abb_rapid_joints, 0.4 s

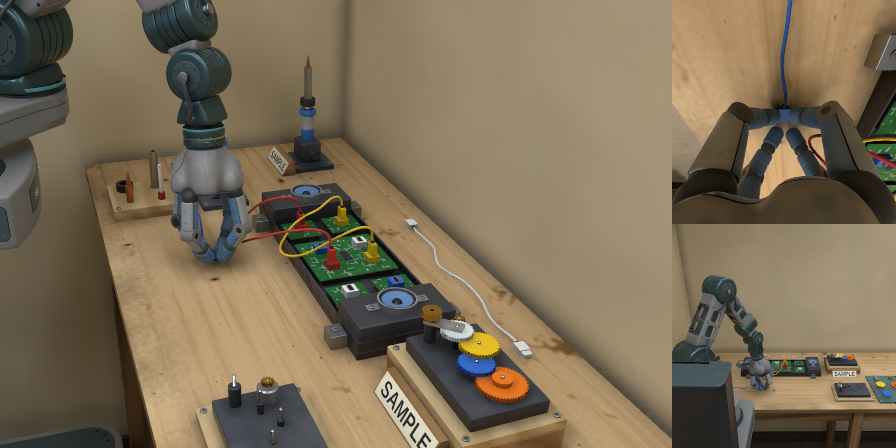R joints -43 79 26 131 8 18 5, 411 -110 800, 0 -15 -99, 71 -69 11, 18, tips 0 -20 157, 22 0 157, 0 17 156, -14 0 156. Torso joints 574. Base. Camera 236 -1133 1359, 30 84 -45, 94 -33 3
MoveAbsJ [-42.9,79.5,25.8,130.6,7.6,18.1,5.3], vmax, fine, tool0;
g_MoveTo 17.9;
Set_thumb [0.0,-19.7,157.2];
Set_index [21.8,0.0,156.9];
Set_middle [0.0,17.2,155.7];
Set_ring [-14.4,0.0,155.8];
Set_torso [574.1];
Set_base [0.0,0.0,0.0];

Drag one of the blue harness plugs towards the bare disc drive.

MoveAbsJ [-38.6,81.3,24.3,129.9,5.1,21.4,0.3], vmax, fine, tool0;
g_MoveTo 15.1;
Set_thumb [0.0,-18.1,156.5];
Set_index [18.1,0.0,155.6];
Set_middle [0.0,16.8,155.5];
Set_ring [-14.2,0.0,155.8];
